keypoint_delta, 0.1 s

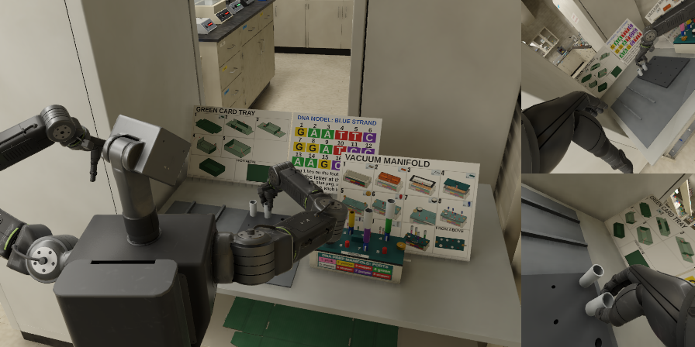R -15 908 1337, -1 100 0, -41 0 91, 19, tips 13 23 105, 20 54 106, 5 54 106, -8 33 53, -16 31 49. L -447 606 1095, 0 100 0, -46 0 -89, 81, tips 13 10 103, 18 -89 104, 3 -90 105, -11 -90 102, -24 -88 86. Base. Camera 1780, -2 50 86, 100 4 0

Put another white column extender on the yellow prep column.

R500492500494500513506500486t501508498i499495499m500497499r500500500l500501500 L500500500 B500500500
